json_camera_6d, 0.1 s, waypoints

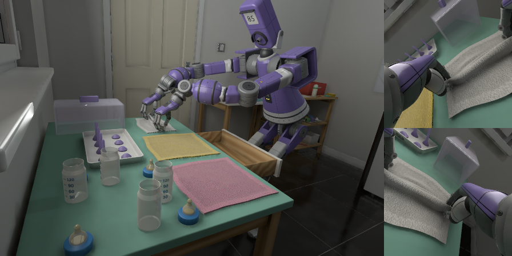R -236 -61 1272, -9 95 30, -88 6 -47, 5, tips 17 43 121, 21 62 125, 4 64 125, -13 59 122. L -145 -2 1110, -9 95 30, 88 -6 47, 6, tips 16 -41 122, 20 -61 125, 4 -62 125, -12 -57 122. Base. Camera 1142, 7 -95 -30
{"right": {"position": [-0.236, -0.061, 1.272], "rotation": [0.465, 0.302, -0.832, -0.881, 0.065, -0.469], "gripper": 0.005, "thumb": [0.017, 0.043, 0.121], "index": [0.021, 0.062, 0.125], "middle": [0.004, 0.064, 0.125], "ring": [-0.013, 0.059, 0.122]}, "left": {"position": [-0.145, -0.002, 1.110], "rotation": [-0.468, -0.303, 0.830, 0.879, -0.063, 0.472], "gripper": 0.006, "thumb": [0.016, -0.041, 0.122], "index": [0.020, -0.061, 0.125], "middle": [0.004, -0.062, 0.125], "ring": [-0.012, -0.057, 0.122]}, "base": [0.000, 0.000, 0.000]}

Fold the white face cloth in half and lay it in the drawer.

{"right": {"position": [-0.234, -0.079, 1.267], "rotation": [0.466, 0.303, -0.831, -0.882, 0.077, -0.466], "gripper": 0.000, "thumb": [0.019, 0.062, 0.112], "index": [0.020, 0.044, 0.119], "middle": [0.005, 0.055, 0.122], "ring": [-0.013, 0.058, 0.122]}, "left": {"position": [-0.143, -0.021, 1.104], "rotation": [-0.466, -0.301, 0.832, 0.880, -0.060, 0.472], "gripper": 0.000, "thumb": [0.018, -0.063, 0.112], "index": [0.020, -0.044, 0.119], "middle": [0.005, -0.053, 0.121], "ring": [-0.012, -0.056, 0.122]}, "base": [0.000, 0.000, 0.001]}
